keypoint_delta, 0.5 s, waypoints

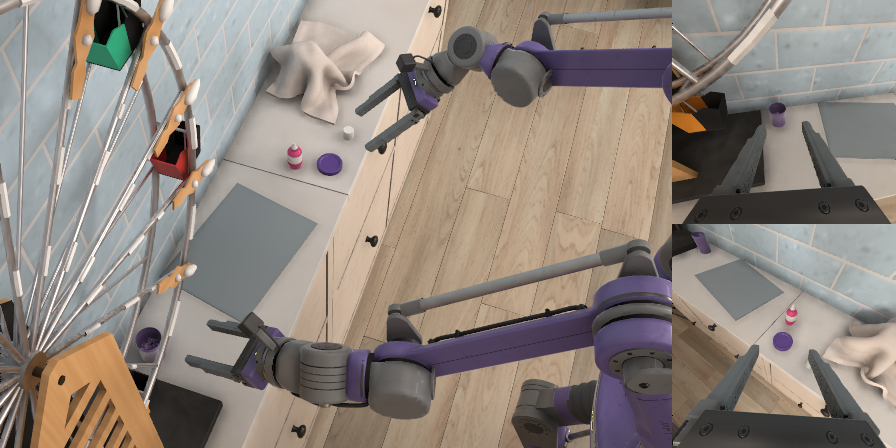R 70 1175 1004, -71 69 -13, -20 -2 98, 72. L -183 1162 567, -76 50 42, 45 -7 89, 52. Camera 1272, 1 83 56, 100 -1 0

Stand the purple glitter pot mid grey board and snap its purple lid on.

R454559492504503499505507499 L438577532486501484494492480
